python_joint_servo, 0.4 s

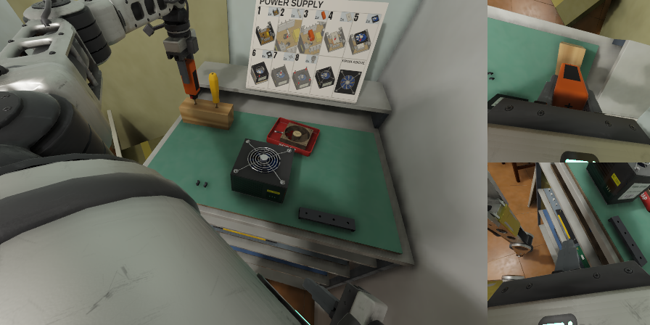R joints -28 10 -17 131 -136 73 -97, 231 -12 28, 17 76 -63, 86 20 47, 0. L joints 90 73 -89 52 -90 91 -82, 422 619 191, 1 -2 -100, 88 48 0, 42. Torso joints 479. Base. Head 44 51. Camera 95 53 507, 45 44 -78, 69 -72 0
right.servo_j([-0.497, 0.176, -0.301, 2.285, -2.380, 1.274, -1.695])
right.gripper.move(0.000)
left.servo_j([1.578, 1.265, -1.553, 0.901, -1.567, 1.588, -1.434])
left.gripper.move(0.042)
torso.move(0.479)
base.move(0.000, 0.000, 0.000)
head.move(0.766, 0.889)

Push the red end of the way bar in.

right.servo_j([-0.497, 0.175, -0.303, 2.284, -2.382, 1.274, -1.695])
right.gripper.move(0.043)
left.servo_j([1.579, 1.263, -1.553, 0.897, -1.567, 1.589, -1.434])
left.gripper.move(0.075)
head.move(0.764, 0.888)
